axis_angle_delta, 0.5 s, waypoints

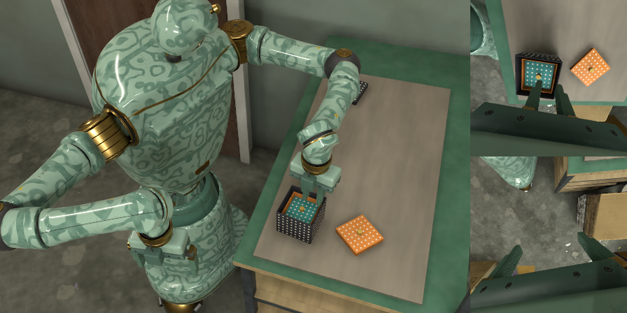R 418 -340 190, 0 1 -100, 87 50 1, 110. L 528 37 136, 0 -2 -100, 99 16 0, 26. Camera 927 -596 1121, -48 46 -74, 74 67 -7

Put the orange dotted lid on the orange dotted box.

right position: 0.1 0.0 0.0
left position: 10.8 4.7 -3.0; rotation: 0.02 0.00 -1.00 27.2
